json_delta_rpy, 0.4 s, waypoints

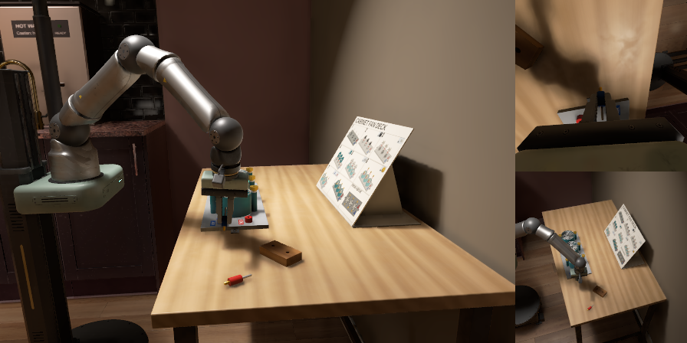R 531 -325 56, -6 19 -98, -99 7 7, 13. Camera 559 -1179 374, 7 97 -23, 100 -7 -2

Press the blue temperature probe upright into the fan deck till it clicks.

{"arm": {"position": {"x": -11.5, "y": 60.3, "z": 9.4}, "rotation": {"roll": 28.8, "pitch": -4.9, "yaw": 1.3}, "grip": 0.00}}
